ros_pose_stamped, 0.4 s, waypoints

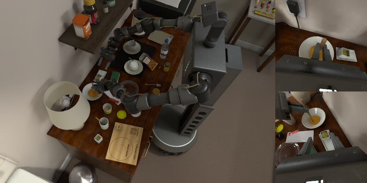R 727 -96 148, 31 66 -68, 91 -42 0, 60. L 750 91 120, 81 -15 -57, -18 -98 0, 11. Base. Camera 342 865 1458, 4 -51 -86, -98 -18 6
right_pose: {position: {x: 0.7267, y: -0.0962, z: 0.1477}, orientation: {x: -0.771, y: -0.496, z: -0.337, w: 0.215}}
right_gripper: {position: 0.0602}
left_pose: {position: {x: 0.7505, y: 0.0913, z: 0.1202}, orientation: {x: 0.881, y: -0.082, z: 0.463, w: 0.044}}
left_gripper: {position: 0.0105}
base: {forward: 0.0000, left: 0.0000, turn_left: 0.000}

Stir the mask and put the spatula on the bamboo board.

right_pose: {position: {x: 0.7269, y: -0.0963, z: 0.1475}, orientation: {x: -0.771, y: -0.496, z: -0.337, w: 0.215}}
left_pose: {position: {x: 0.7785, y: 0.0848, z: 0.1201}, orientation: {x: 0.881, y: -0.081, z: 0.463, w: 0.044}}
left_gripper: {position: 0.0002}
base: {forward: -0.0001, left: 0.0000, turn_left: 0.000}
